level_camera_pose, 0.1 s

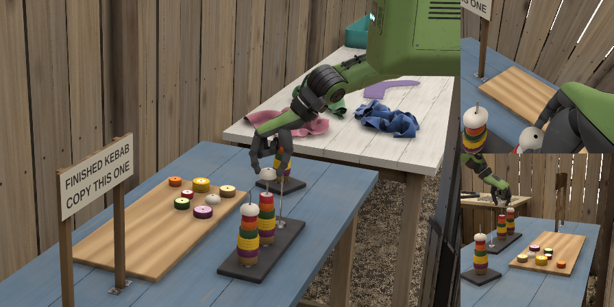R 104 610 1551, -6 98 -20, -97 0 26, 18, tips 15 24 124, 15 70 125, 7 44 63, -10 43 56. Base. Camera 802, 1 35 94, 100 -3 0
R526653638494598480403500526018t500500500i500500500m500500500r500500500 B500500500

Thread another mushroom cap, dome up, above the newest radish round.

R526658638494598480404500529003t500507499i501491498
